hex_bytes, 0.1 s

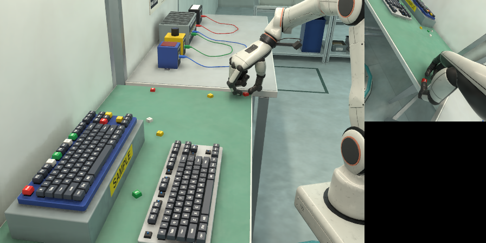R 224 561 1245, -5 100 -2, -93 -6 -36, 10, tips 24 44 155, 25 90 156, 9 62 105, -14 57 94, -31 56 84. Camera 564, 0 47 88, 100 0 0

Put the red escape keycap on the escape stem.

800800800800800800F0180081A8008007EF801800800800800800800800800800
